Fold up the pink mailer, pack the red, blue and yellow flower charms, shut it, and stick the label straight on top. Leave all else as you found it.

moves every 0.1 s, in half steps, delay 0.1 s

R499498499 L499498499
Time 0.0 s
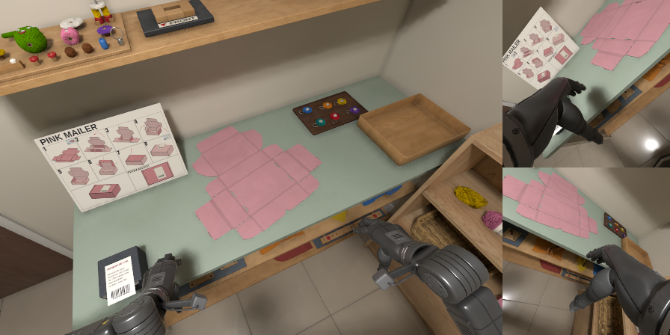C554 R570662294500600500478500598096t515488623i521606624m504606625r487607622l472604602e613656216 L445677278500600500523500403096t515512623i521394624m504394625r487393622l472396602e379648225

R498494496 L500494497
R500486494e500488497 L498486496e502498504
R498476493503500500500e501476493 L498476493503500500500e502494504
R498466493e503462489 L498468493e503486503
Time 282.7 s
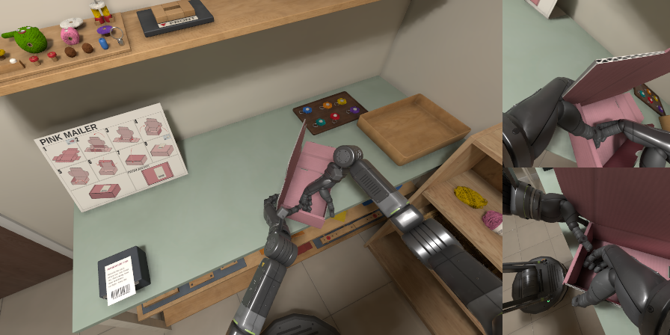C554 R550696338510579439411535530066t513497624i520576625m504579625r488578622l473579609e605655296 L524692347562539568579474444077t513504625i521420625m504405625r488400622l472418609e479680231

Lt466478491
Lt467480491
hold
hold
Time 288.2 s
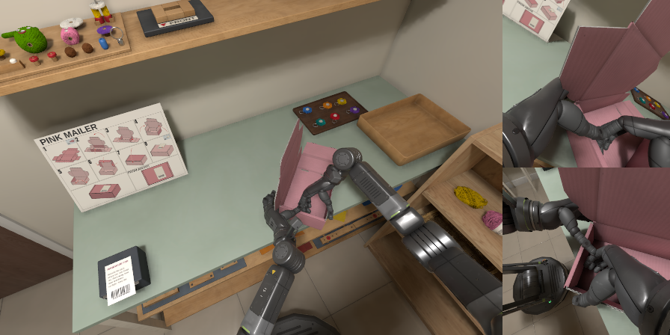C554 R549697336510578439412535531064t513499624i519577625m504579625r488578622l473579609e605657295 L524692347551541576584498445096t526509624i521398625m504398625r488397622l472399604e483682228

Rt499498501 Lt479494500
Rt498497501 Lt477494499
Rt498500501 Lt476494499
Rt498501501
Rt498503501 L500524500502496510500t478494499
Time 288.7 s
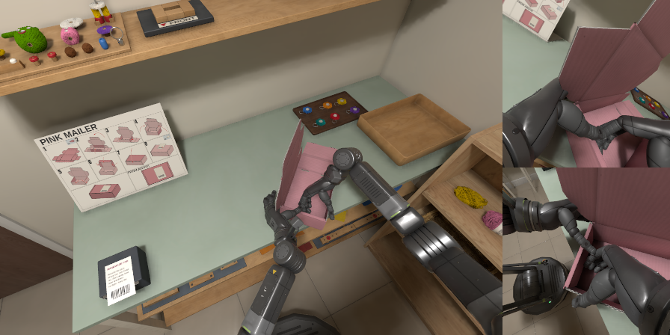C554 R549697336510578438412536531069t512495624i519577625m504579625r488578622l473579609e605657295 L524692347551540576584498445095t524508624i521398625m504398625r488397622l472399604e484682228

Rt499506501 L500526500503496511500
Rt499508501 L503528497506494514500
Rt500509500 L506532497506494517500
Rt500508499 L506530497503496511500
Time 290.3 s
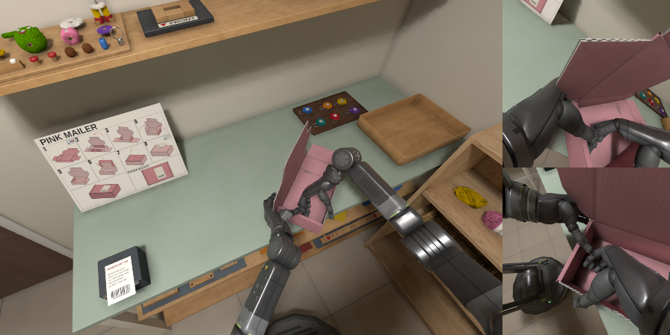C554 R548697336510578439411535530066t510497624i520577625m504579625r488578622l473579609e605657295 L524691345559541570581478445089t507502624i521398625m504398625r488397622l472399604e481681229

Rt501507500 Lt501502500
Rt499499501 Lt502503500
Rt499495502 Lt502503500
Rt499497502 Lt503502500
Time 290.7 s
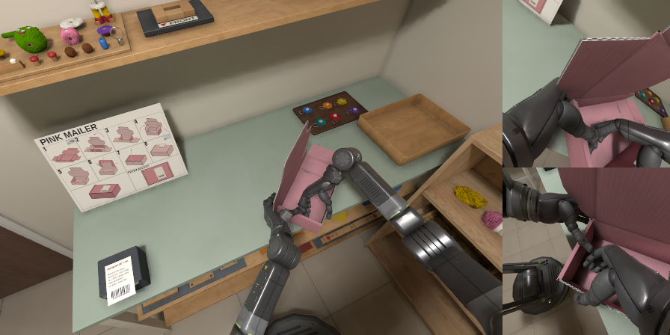C554 R548697336510578439411535530059t512504624i520577625m504579625r488578622l473579609e606657295 L524691345559541570580478445089t510502624i521398625m504398625r488397622l472399604e480681229

Rt499497501 Lt503501500
Rt499496499 L499496499500500500500t503502501i500501500m500501500r500501500l500501501
Rt499497499 L499496499497500497500t502508499i500496499m500496500r500496500l500497498
Rt500498498 L496494499496502493500
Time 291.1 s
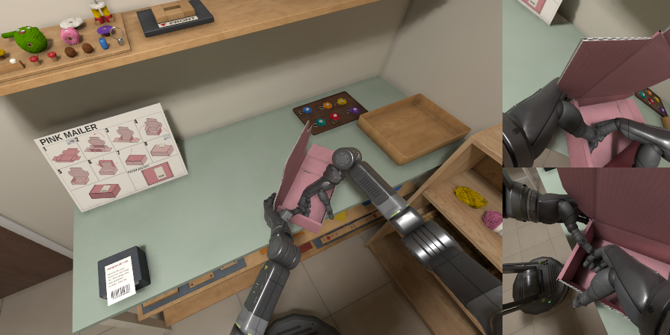C554 R548696336510578439411535530068t511495625i520577625m504579625r488578622l473579609e605657295 L524691345559541569580478445091t514505624i521399625m504398625r488397622l472399604e480681229

Rt501501499 L496492499493502490500
Rt502502500 L496490499493502490500
Rt502502501 L497490497493502490500
L497494497493502490500
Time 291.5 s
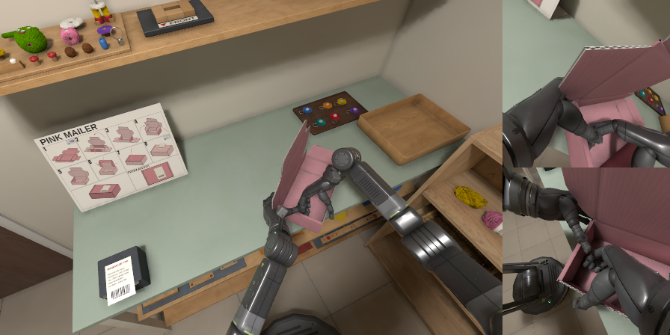C554 R548697336511578439411535530068t512495623i520577625m504579625r488578622l473579609e605657295 L524690346562540567578471445096t515511623i521394624m504394625r488393622l473399604e479681230

L499494499
Rt501501500 Ll499496498
hold
hold
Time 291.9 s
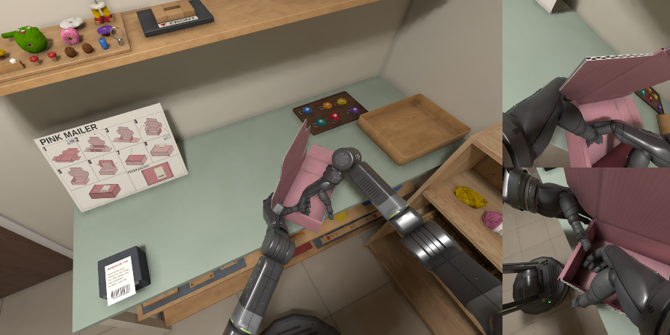C554 R548697336511578439411535530067t513496624i520577625m504579625r488578622l473579609e605657295 L523689346565540565576466445096t515512623i521394624m504394625r488393622l473399604e478680231

hold
hold
hold
L497498497
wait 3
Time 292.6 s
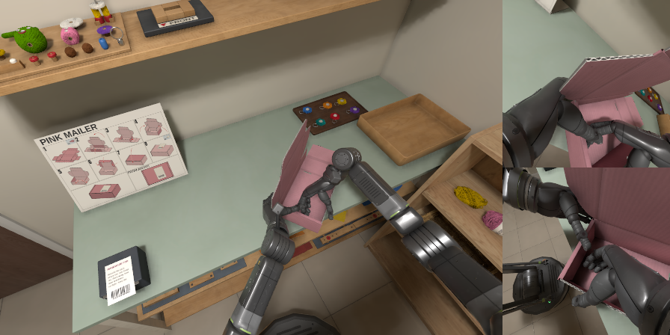C554 R548697336511578439411535530066t513497624i520577625m504579625r488578622l473579609e605657295 L523689345565540565576466445096t515512623i521394624m504394625r488393622l472395602e478680231

R516494507504500501500t502505500i501497500m500496500r500497500l500498500 L490498479
R532490516510500501500t502511500 L482496461e472506471
R542488523521498504500t501513500 L476494453e457502467
R542490526533498506500t500513500i500500501 L478492454e460500470
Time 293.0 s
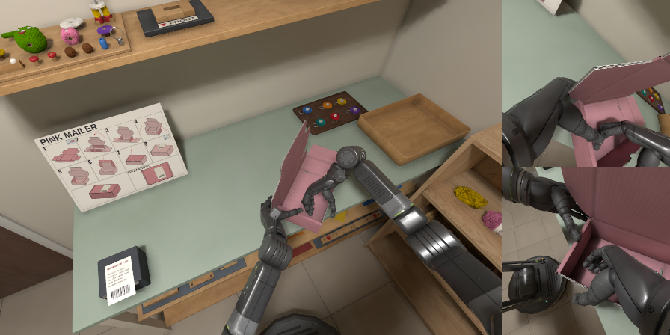C554 R552696339510581443411533531056t515504624i521574625m504575625r488575622l473577609e608657295 L521689341564540565576466445096t515512623i521394624m504394625r488393622l472395602e475681228

R540492530538496509500t500508500i500501500m500501500 L476492453e465502464
R539494534538496509500t500510500i500495500m500497500 L476490450
R539494543540496507500t500502500i500499500m500499500 L473484439
R537496548538498506500t500503500m500500501 L471476431
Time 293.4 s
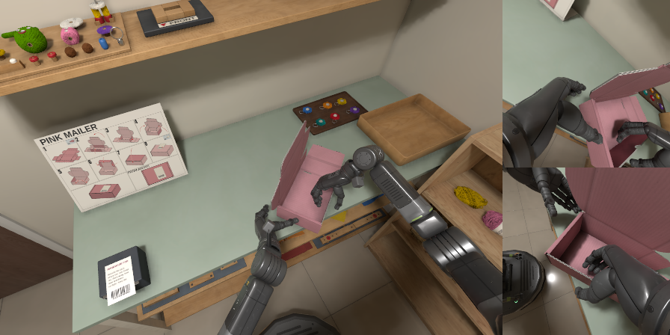C554 R560695346506594466408519535041t515517624i521572625m504574625r488575622l473577609e617658291 L516687331564540565577466445096t515512623i521394624m504394625r488393622l472395602e468681221

R529496542533498506500t500502500 L474474437500506503500
R521498528526498505500i500501500 L479474450500510508500
R512498517516498504500i500501500 L482476467500518517500e442476492
R506498511509500503500 L484480476502524524500e432468505
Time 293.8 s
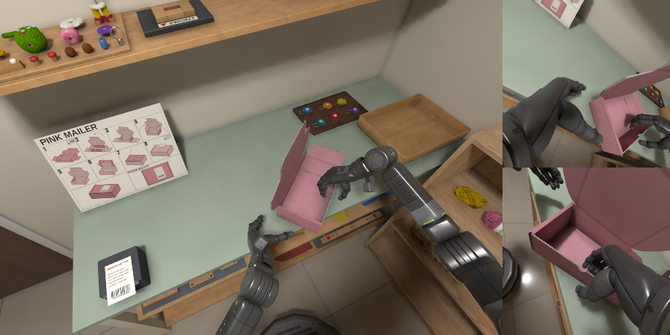C554 R566695355503599486407508537041t515519624i521574625m504575626r488575622l473577609e623658289 L511683319566543562575469442096t515512623i521394624m504394625r488393622l472395602e461681212

R503500508504500501500 L484480482502528527500
R503500506 L484482482502530527500
R503498506503500500500 L484480482502530527500
R504498504503500500500 L484482485502530527500
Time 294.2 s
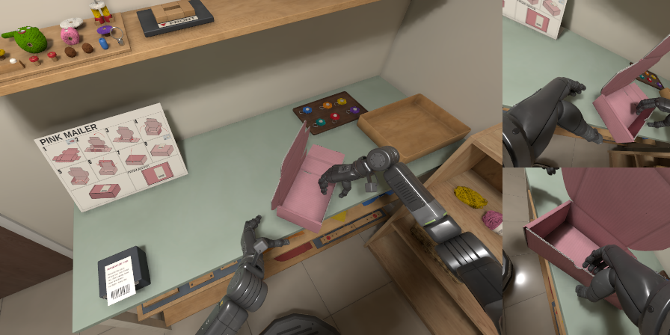C554 R567695357502599490407506537041t515519624i521574625m504575626r488575622l473577609e624658288 L508679315567556548565486426096t515512623i521394624m504394625r488393622l472395602e444672214

R503498503503500500500 L484482488502528527500
R503496503503500500500 L484482488502528527500
R502498504504500501500 L483482489502528527500
R502498504 L481484491502530527500
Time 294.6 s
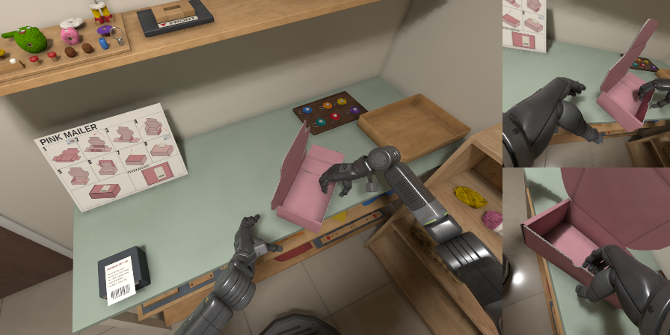C554 R568695358502600491407505537041t515519624i521574625m504575626r488575622l473577609e624658288 L505677312564567538553497415096t515512623i521394624m504394625r488393622l472395602e437665216

R501498501 L483484492502530527500
R501496501503500500500 L483484492502530527500
R503498503504500501500 L482484496502528527500
L480486498502528527500
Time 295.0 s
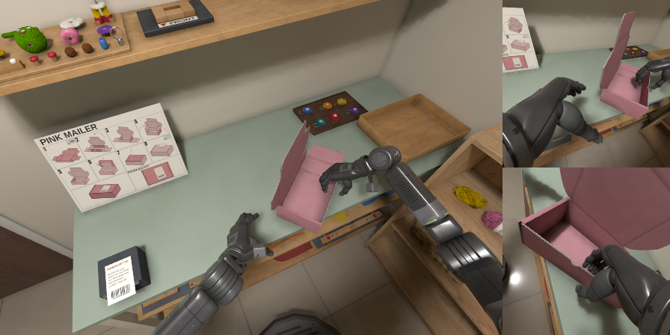C554 R568695359502600493407504537041t515519624i521574625m504575626r488575622l473577609e624658288 L501674311557578526534506406096t515512623i521394624m504394625r488393622l472395602e428656219

R501498501503500500500 L480486498502528527500
R501496501503500500500 L480488498501528528500
L479488502502530530500e476452519
R501498499503500500500 L479488502502528527500
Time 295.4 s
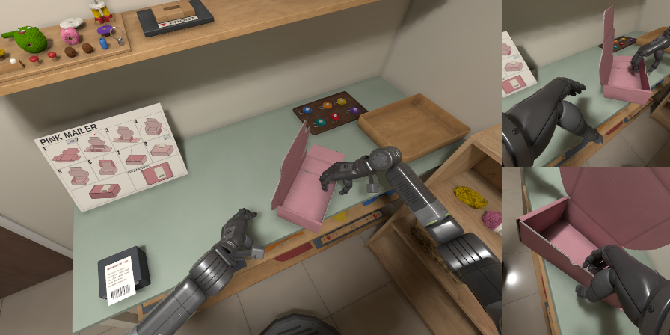C554 R568695360501600495407503537041t515519624i521574625m504575626r488575622l473577609e625658288 L497673310545588517513512402096t515512623i521394624m504394625r488393622l472395602e423647222

R501498499504500501500 L477488503502528527500
R503498500 L477490503502528527500
R501496501504500501500 L476490508502530527500
L475492509502528527500
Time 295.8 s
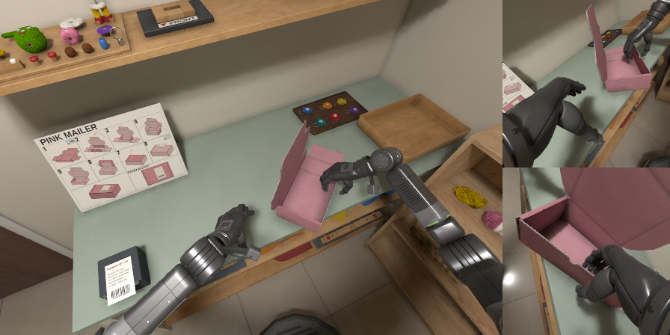C554 R569695360501600497407502537041t515519624i521574625m504575626r488575622l473577609e625659287 L491671311530595511490514401096t515512623i521394624m504394625r488393622l472395602e420639225

R500498497503498500500 L473494511502528527500
L472496509502528527500
R500498497503500500500 L469494512504528528500
L472496512502526527500
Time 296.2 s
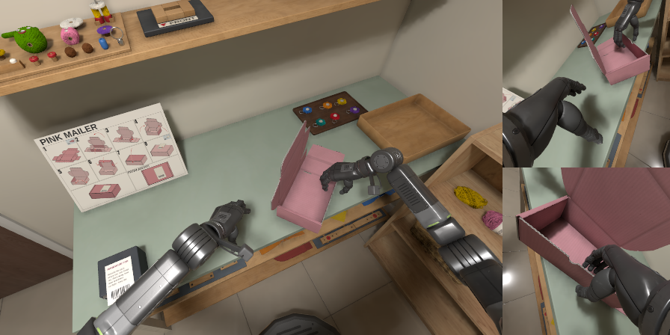C554 R568695360501600499407501536041t515519624i521574625m504575626r488575622l473577609e626659287 L485671314513599508468512406096t515512623i521394624m504394625r488393622l472395602e419633228

R501498499501500501500 L482496508500518517500
R501498499501500501500
hold
L501498499
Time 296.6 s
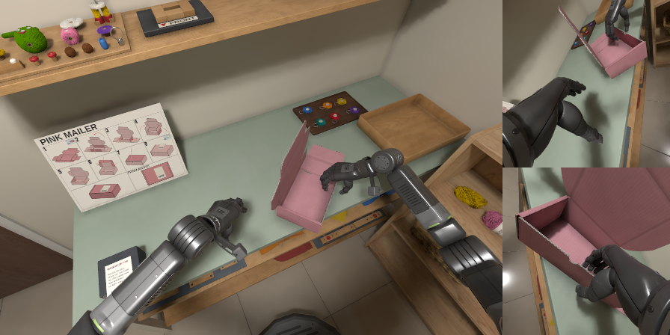C554 R569695360500600500407500536041t515519624i521574625m504575626r488575622l473577609e626659286 L482670315504600507457508410096t515512623i521394624m504394625r488393622l472395602e418630230

hold
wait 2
R503496497 L501498499
hold
hold
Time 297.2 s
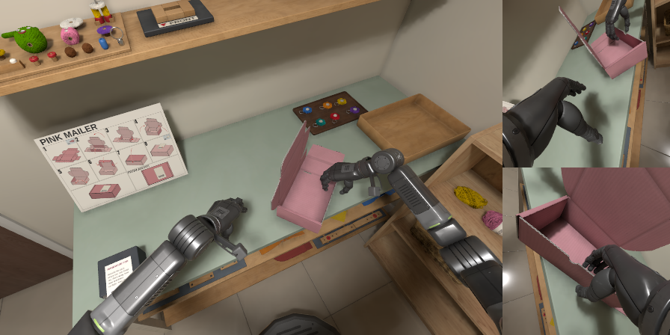C554 R569695360500600500407500537041t515519624i521574625m504575626r488575622l473577609e626659286 L482670316504600507458508410096t515512623i521394624m504394625r488393622l472395602e418630230

hold
Rt500503500i500498500m500496500r500496500l500498500 L501498499
R500498500500502500500t500505500i500495500m500494500r500494500l500496500
Rm500494499r500494500l499496500
Rt500504500i500495500m500494499r500494500l499496500
